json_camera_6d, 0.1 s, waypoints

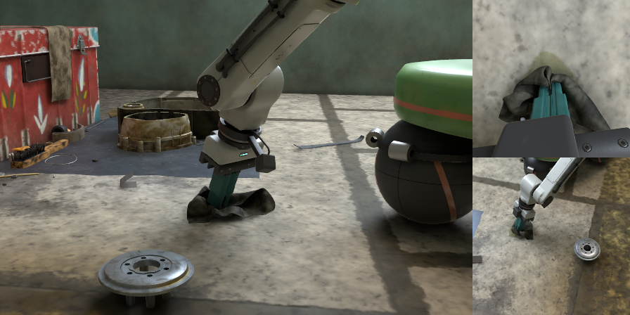R -31 72 954, -26 84 48, 73 -16 66, 4. Camera 326, 1 -97 -25
{"arm": {"position": [-0.031, 0.072, 0.954], "rotation": [-0.634, -0.522, 0.571, 0.730, -0.160, 0.664], "gripper": 0.004}}

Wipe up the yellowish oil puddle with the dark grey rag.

{"arm": {"position": [-0.023, 0.069, 0.962], "rotation": [-0.633, -0.522, 0.572, 0.732, -0.162, 0.662], "gripper": 0.001}}
